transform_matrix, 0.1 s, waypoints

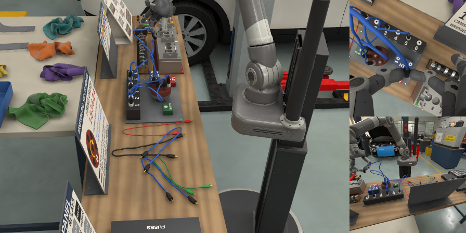R 574 -312 281, 28 24 -93, 62 -79 -2, 9, tips 0 -19 159, 30 94 176, 0 14 161, -30 94 177. Base. Camera 198 1501 1171, 11 -79 -60, -99 -17 3
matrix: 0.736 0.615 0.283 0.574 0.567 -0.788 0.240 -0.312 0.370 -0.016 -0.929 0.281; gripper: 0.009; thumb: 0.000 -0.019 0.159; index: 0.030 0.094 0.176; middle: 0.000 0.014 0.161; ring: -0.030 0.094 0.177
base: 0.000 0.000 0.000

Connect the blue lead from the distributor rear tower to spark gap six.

matrix: 0.595 0.722 0.352 0.624 0.610 -0.692 0.387 -0.316 0.523 -0.015 -0.852 0.253; gripper: 0.000; thumb: 0.000 -0.002 0.149; middle: 0.000 -0.012 0.144
base: 0.000 0.000 -0.001
